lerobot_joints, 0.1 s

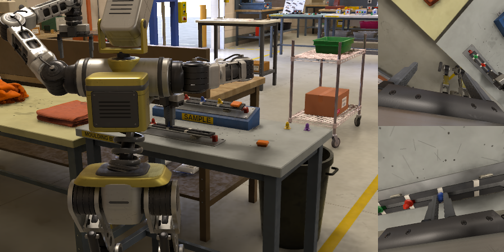R joints 86 36 -92 115 -95 88 -71, 377 -102 52, 0 0 -100, -49 -87 0, 13. L joints 135 46 -113 84 -61 104 -144, 448 275 313, 0 0 -100, 0 -100 0, 110. Torso joints 399. Base. Camera -1485 -315 569, 96 7 -27, 7 -100 -2
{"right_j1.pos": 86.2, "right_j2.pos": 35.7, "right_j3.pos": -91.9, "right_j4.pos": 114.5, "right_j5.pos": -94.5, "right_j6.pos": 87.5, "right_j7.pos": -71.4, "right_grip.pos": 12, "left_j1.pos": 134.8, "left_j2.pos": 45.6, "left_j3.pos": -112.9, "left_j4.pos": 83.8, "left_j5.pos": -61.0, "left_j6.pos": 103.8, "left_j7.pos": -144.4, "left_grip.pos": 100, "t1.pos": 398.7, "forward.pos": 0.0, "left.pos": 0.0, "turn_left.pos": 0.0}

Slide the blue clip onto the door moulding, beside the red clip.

{"right_j1.pos": 86.2, "right_j2.pos": 35.8, "right_j3.pos": -91.9, "right_j4.pos": 114.6, "right_j5.pos": -94.5, "right_j6.pos": 87.5, "right_j7.pos": -71.4, "right_grip.pos": 33, "left_j1.pos": 134.8, "left_j2.pos": 45.6, "left_j3.pos": -112.9, "left_j4.pos": 83.8, "left_j5.pos": -61.0, "left_j6.pos": 103.8, "left_j7.pos": -144.4, "left_grip.pos": 100, "t1.pos": 398.6, "forward.pos": 0.0, "left.pos": 0.1, "turn_left.pos": 0.0}
